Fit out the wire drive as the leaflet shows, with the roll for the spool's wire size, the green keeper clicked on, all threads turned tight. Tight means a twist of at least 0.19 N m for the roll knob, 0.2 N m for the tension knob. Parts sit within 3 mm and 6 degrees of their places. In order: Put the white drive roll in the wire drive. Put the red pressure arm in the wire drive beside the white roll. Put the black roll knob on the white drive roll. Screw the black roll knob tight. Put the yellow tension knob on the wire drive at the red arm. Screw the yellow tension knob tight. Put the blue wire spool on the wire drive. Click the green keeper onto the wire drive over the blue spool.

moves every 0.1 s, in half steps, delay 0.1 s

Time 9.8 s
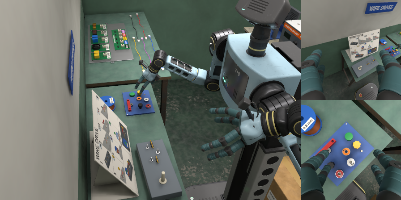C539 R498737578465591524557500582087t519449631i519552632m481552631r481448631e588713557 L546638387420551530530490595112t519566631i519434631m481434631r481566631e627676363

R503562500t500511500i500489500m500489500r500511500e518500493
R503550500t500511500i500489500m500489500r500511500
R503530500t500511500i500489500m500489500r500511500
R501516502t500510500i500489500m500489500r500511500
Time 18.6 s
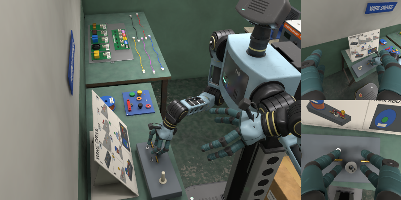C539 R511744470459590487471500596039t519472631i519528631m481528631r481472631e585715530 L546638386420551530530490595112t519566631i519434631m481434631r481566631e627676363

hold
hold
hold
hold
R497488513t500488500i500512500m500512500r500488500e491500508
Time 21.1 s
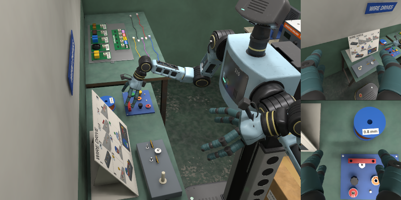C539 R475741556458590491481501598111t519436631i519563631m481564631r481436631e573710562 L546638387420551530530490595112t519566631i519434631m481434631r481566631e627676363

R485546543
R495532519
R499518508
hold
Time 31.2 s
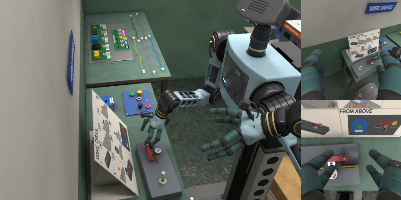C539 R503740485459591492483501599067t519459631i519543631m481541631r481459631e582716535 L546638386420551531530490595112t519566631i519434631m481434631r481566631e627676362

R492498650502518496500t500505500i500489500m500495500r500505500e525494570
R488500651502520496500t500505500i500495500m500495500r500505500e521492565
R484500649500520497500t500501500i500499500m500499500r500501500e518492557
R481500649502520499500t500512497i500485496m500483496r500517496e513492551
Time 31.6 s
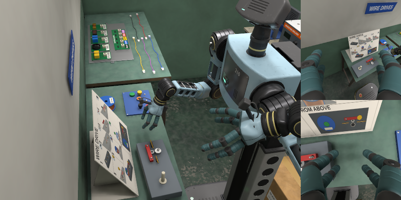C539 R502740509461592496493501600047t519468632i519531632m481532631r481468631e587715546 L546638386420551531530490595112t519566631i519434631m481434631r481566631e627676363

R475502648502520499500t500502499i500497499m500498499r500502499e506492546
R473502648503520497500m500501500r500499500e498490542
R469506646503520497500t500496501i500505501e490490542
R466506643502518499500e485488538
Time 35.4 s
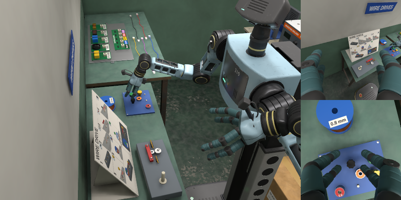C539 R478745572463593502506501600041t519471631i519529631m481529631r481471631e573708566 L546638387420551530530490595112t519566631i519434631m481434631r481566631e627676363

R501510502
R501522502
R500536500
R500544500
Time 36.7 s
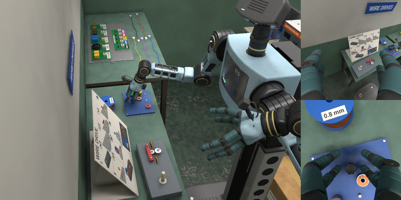C539 R478755572463593502506500600041t519471631i519529631m481529631r481471631e574709564 L546638387420551530530490595112t519566631i519434631m481434631r481566631e627676363

Rt500506500i500494500m500494500r500506500
Rt500511497i500482495m500482495r500518495
Rt500503500i500496500m500496500r500504500
Rt500513496i500481493m500481493r500519493
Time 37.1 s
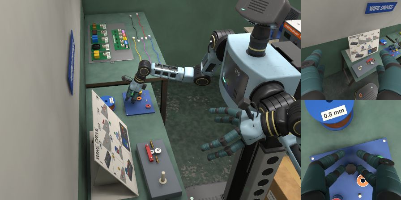C539 R478755572463593502506500600022t519481630i519519630m481520630r481480630e574709564 L546638387420551530530490595112t519566631i519434631m481434631r481566631e627676363

Rt500525486i500466477m500461475r500539475
Rt500532477i500457461m500451458r500549458
Rt500490504i500514506m500500501r500500501
Rt500488506i500516507
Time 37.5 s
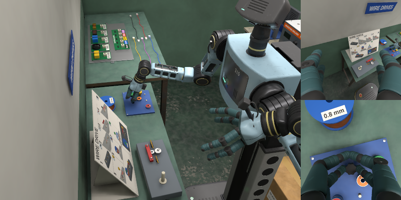C539 R478755572463593502506500600000t519493626i519503624m481517630r481483630e574709564 L546638387420551530530490595112t519566631i519434631m481434631r481566631e627676363

R501498502t500489505m500500502
R503486500503498500500r500502501
R502470496506490501500r500503500
R506450482514464499500m500497499r500504500
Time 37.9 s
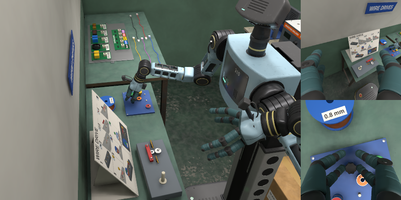C539 R478754572463593502506500600019t519482631i519517631m481519632r481481632e574709564 L546638387420551530530490595112t519566631i519434631m481434631r481566631e627676363

R511434463526436497500
R521434437540406496500t500501500i500499500m500496499r500504499e507472556
R531444411547384495500m500496499e507464563
R540460396553370493500m500495498r500505498
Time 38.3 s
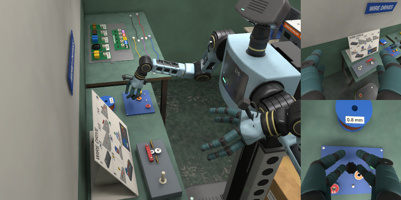C539 R479745567463593503478488597020t519482631i519518631m481519632r481481632e575707569 L546638387420551530530490595112t519566631i519434631m481434631r481566631e627676363

R547474393555364492500
R550484396555362492500
R552492402555360492500m500494498r500505498
R553498409554360490500
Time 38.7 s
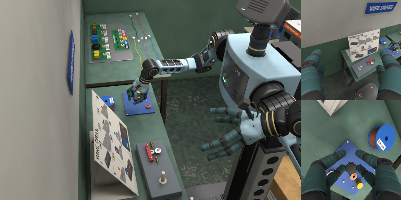C539 R486740549463593505417464542018t519483631i519517631m481519632r481481632e575701579 L546638387420551530530490595112t519566631i519434631m481434631r481566631e627676363

R553500416554362490500r500506498
R552502425554362490500m500494498
R550502431555362492500m500493498
R547502437557362490500r500507498
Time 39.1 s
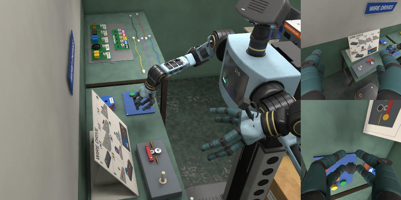C539 R494739535463593505413467462018t519483631i519517631m481519631r481481631e570694585 L546638387420551530530490595112t519566631i519434631m481434631r481566631e627676363

R543500442557362490500
R540500445555362489500
R534498447555362489500m500492498
R530496448555362489500r500508497
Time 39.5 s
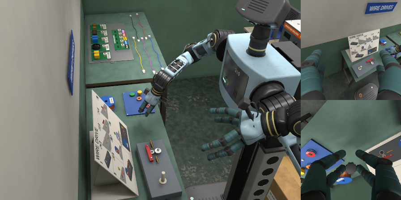C539 R500740527463593506457489410018t519483631i519517631m481519631r481481631e563690587 L546638387420551530530490595112t519566631i519434631m481434631r481566631e627676363

R525496449555362489500
R521494447555362489500
R517492445555364489500
R513492443555364489500m500491497r500508497
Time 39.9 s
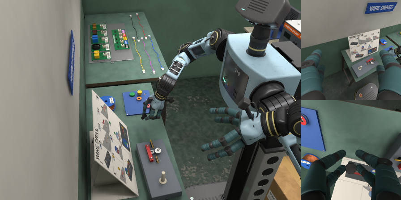C539 R504739517463593507540522411018t519483631i519517631m481519632r481482631e556688584 L546638387420551530530490595112t519566631i519434631m481434631r481566631e627676363

R511492437555362489500
R509490431557362488500r500509497
R507490425557362488500r500509498
R508490417556362486500m500490497
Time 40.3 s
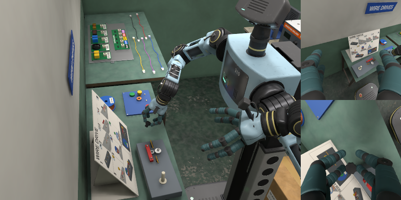C539 R506738508464593508585537463018t519483631i519517631m481518631r481482631e547688577 L546638387420551530530490595112t519566631i519434631m481434631r481566631e627676363

R508492411556364486500
R511492402554364487500r500510497
R514494393554364487500
R517498391550372488500
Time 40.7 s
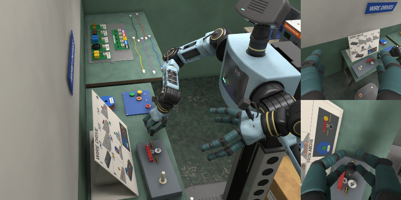C539 R507737492464593509582527551018t519483631i519517631m481518631r481482632e536686565 L546638387420551530529490595112t519566631i519434631m481434631r481566631e627676363

R518502395544386488500m500490496
R516506415535410490500m500489496e457466409
R514510437525436493500r500511496e469470430
R510508464515462496500
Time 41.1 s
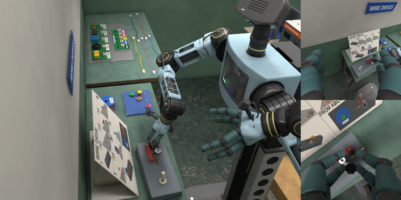C539 R510738475464593510537504593018t519483631i519517631m481518631r481481632e527682548 L546638386420551530529490595112t519566631i519434631m481434631r481566631e627676363

Rr500512496
hold
hold
Rm500489496
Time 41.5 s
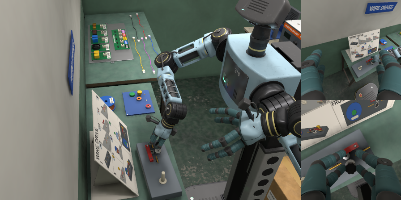C539 R511738472464593510526500597018t519483631i519517631m481518631r481482631e525680542 L546638387420551530530490595112t519566631i519434631m481434631r481566631e627676363

Rr500512496
hold
R501502502m500488496r500513496
R502508499
R502514499
R503518500r500513495
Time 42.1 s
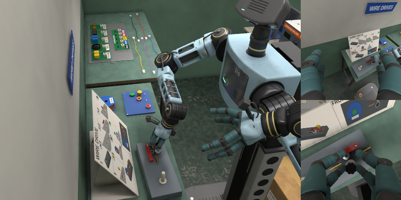C539 R511739472464593510526500596018t519483631i519517631m481518631r481482631e525680542 L546638386420551530530490595112t519566631i519434631m481434631r481566631e627676363

R501516502
R501514502r500514495
hold
Rm500487496
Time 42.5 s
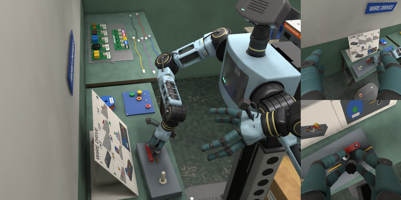C539 R511742472464593510526500596018t519483631i519517631m481519631r481482631e525681542 L546638386420551530530490595112t519566631i519434631m481434631r481566631e627676363

R501502502
hold
Rm500486495
hold
R503502503498504501500m500485495
R504502505498528501500
R503502507498558501500
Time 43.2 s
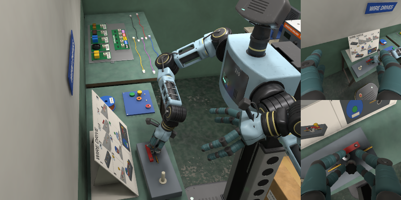C539 R511742472464593510527500596018t519483631i519517631m481518631r481483631e525681542 L546638386420551530530490595112t519566631i519434631m481434631r481566631e627676363

R506502511500596500500
R508502514500626500500
R513502513500644500500m500484494e508508443
R516502510500652500500e487474449
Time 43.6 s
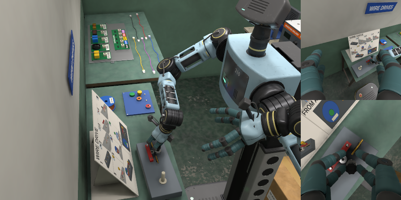C539 R512742473474593526571500570018t519483631i519517631m481518631r481483631e527685537 L546638386420551530530490595112t519566631i519434631m481434631r481566631e627676363

R516502507501656502500r500514495e472446459
R517500505501658502500e476454473
R517500502501658502500e490480490
R517500499500658500500m500484495e503508507
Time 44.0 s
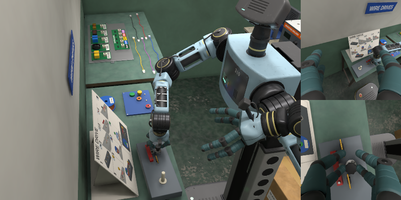C539 R515742475502593536600500493018t519483631i519517631m481518631r481482631e525680530 L546638386420551530530490595112t519566631i519434631m481434631r481566631e627676363

R515500496500658500500e512524524
R514500492499658498500e516532539
R512502490499658498500r500515495
R508502488499658498500m500483494
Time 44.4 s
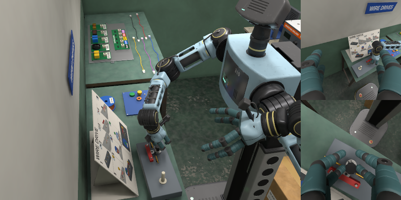C539 R517742473526593525568500427018t519483631i519517631m481518631r481482631e526682533 L546638386420551530530490595112t519566631i519434631m481434631r481566631e627676363

R506502488500658497500
R503500487500658497500r500516494
R500500487499658498500
R496500488499658498500
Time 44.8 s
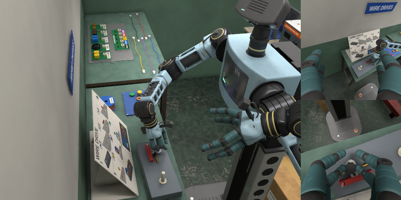C539 R518742470535593492478500402018t519483631i519517631m481517631r481482631e530688543 L546638386420551530530490595112t519566631i519434631m481434631r481566631e627676363

R494500489499658498500
R491500492496658498500r500516494
R491500495497658500500
R487500497497658500500m500483493r500516494
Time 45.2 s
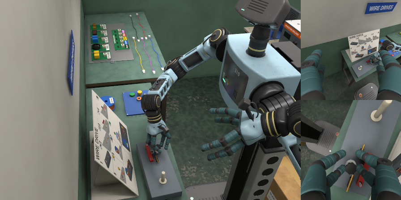C539 R516742467517593468412500453018t519483631i519517631m481518632r481482631e538694553 L546638386420551531530490595112t519566631i519434631m481434631r481566631e627676363

R487500500497658500500
R487500503496658501500r500516494
R488500507496658501500
R489498509496658501500m500482493
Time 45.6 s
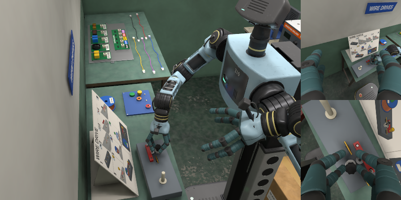C539 R513742467487593467407500536018t519483631i519517631m481518631r481483631e547701556 L546638386420551530530490595112t519566631i519434631m481434631r481566631e627676363

R492498512497660503500r500516494
R493498513497658503500
R497498515498646504500
R500498513500626503500e556528404
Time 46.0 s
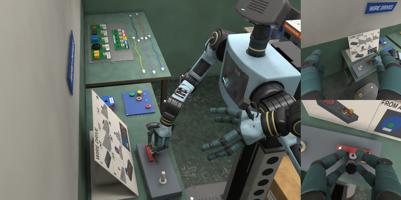C539 R511742469466593487466500594018t519483631i519517631m481518631r481483631e556709547 L546638387420551530530490595112t519566631i519434631m481434631r481566631e627676363

R502498509500586503500m500481492e543518426
Re529510453
R503498503500522500500r500516494
Rm500480492
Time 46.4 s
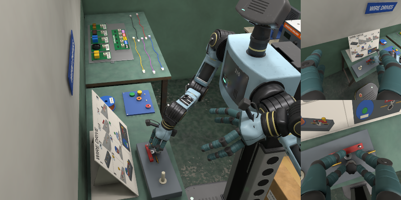C539 R511742471463593504510500599018t519483631i519517631m481519631r481483631e564712535 L546638386420551530530490595112t519566631i519434631m481434631r481566631e627676363

hold
hold
Rt500494500i500506500m500486493r500510495
Rt500488500i500512500m500493494r500502497
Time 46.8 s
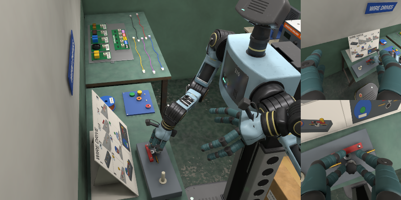C539 R511742471464593505513500599018t519483631i519517631m481518631r481483631e564713534 L546638387420551530530490595112t519566631i519434631m481434631r481566631e627676363

R501498502498500501500m500495495r500500497
Rm500496496r500499498
Rm500498497r500497499
Rm500499499r500496500
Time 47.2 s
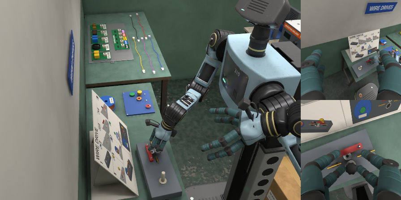C539 R511742471463593505513500599041t519471631i519528631m481520629r481481629e565713534 L546638386420551530530490595112t519566631i519434631m481434631r481566631e627676363

Rm500501500r500493501
Rm500502501r500492502
Rm500504501
Rm500505501
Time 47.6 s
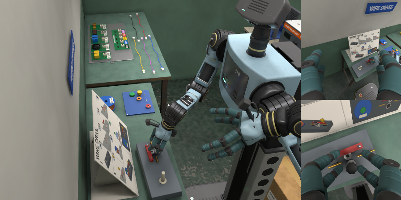C539 R511742471463593504513500599042t519471631i519529631m481522629r481474630e565713534 L546638386420551530530490595112t519566631i519434631m481434631r481566631e627676363

Rm500506502
Rm500505502
hold
R501500502500496500500t500501500m500501501
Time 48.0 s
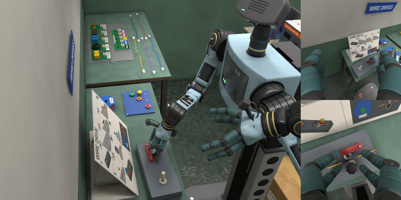C539 R511742471463593504513500599042t519471631i519529631m481527631r481472631e565713534 L546638386420551530530490595112t519566631i519434631m481434631r481566631e627676362

R502500499502472499500i500498500m500498500r500501500
R502500496500442497500t500504500i500497500r500503500
R504500492501406494500t500501500i500498500r500502500e471488559
R505500491502380493500t500502500i500498500r500502500e457480574
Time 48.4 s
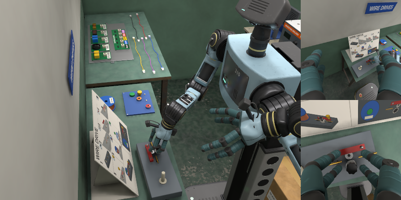C539 R511742470464593498494500600038t519473631i519527631m481527631r481473631e564712536 L546638386420551530530490595112t519566631i519434631m481434631r481566631e627676362

R508500491502362493500i500498500m500498500e447470574
R510500490502354493500i500499500m500499500r500500501e442464565
R514500492505352493500t500501500i500499500m500498500r500501500e439460552
R517498492506350495500m500501500
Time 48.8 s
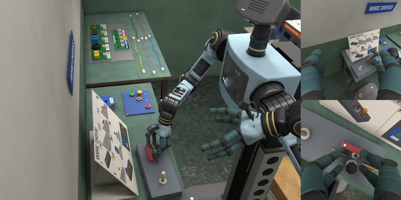C539 R512743468477595478428499570035t519474631i519526631m481525631r481474631e556709547 L546638387420551530530490595112t519566631i519434631m481434631r481566631e627676363

R517498496505350496500
R518498501506350498500m500501500
R518500503506350498500
R518500509507350499500
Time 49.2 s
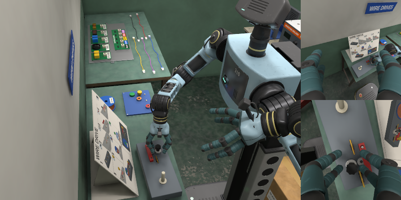C539 R515743467500596472400499495034t519474631i519525631m481526631r481475631e546702551 L546638386420551530530490595112t519566631i519434631m481434631r481566631e627676363

R517500512506350501500
R514498514504350502500
R511498517503350500500
R508498519502350499500
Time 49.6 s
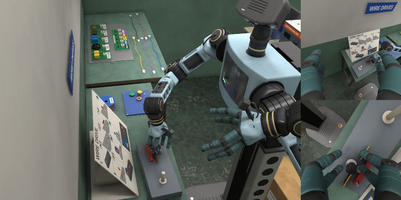C539 R518743468518597484436499423034t519474631i519525631m481526631r481475631e538696549 L546638386420551530530490595112t519566631i519434631m481434631r481566631e627676363

R506498521502350499500
R502498522502350499500
R496498521502350499500
R492498519502350499500
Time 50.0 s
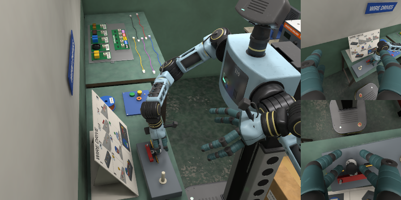C539 R519743472524597503514500401034t519474631i519525631m481526631r481475631e531690543 L546638386420551530530490595112t519566631i519434631m481434631r481566631e627676363

R491498518502350499500
R488498514500350500500
R486498511500350500500
R483498508500350500500
